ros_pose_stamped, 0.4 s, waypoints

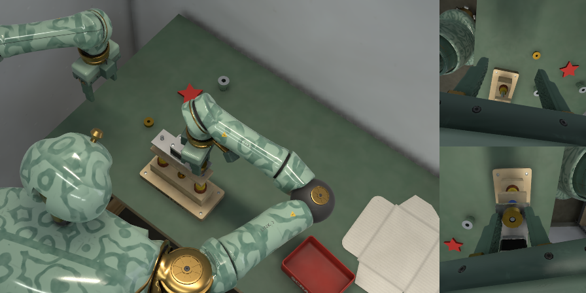R 416 -164 192, 0 0 -100, -99 14 0, 34. L 509 120 248, 0 -1 -100, 94 -33 0, 69. Base. Camera -310 -382 1578, 49 12 -86, 31 -95 4
right_pose: {position: {x: 0.4162, y: -0.1637, z: 0.1922}, orientation: {x: 0.654, y: -0.756, z: 0.001, w: 0.002}}
right_gripper: {position: 0.0345}
left_pose: {position: {x: 0.5090, y: 0.1197, z: 0.2485}, orientation: {x: 0.816, y: 0.578, z: -0.001, w: 0.003}}
left_gripper: {position: 0.0690}
base: {forward: 0.0000, left: 0.0000, turn_left: 0.000}

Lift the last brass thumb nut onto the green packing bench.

right_pose: {position: {x: 0.4156, y: -0.1643, z: 0.1917}, orientation: {x: 0.522, y: -0.853, z: 0.002, w: 0.002}}
right_gripper: {position: 0.0000}
